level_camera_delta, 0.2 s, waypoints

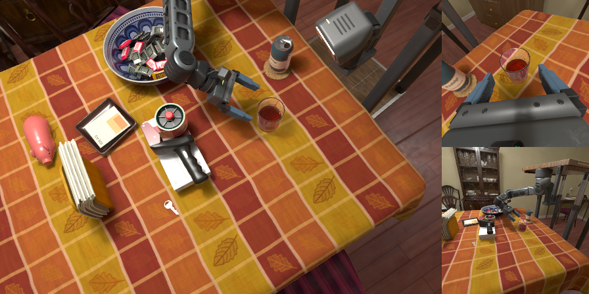R 45 811 441, 82 53 -21, -24 -1 -97, 94. Camera 921, -5 93 35, 100 5 0

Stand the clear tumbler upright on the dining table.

R500500500500500500501
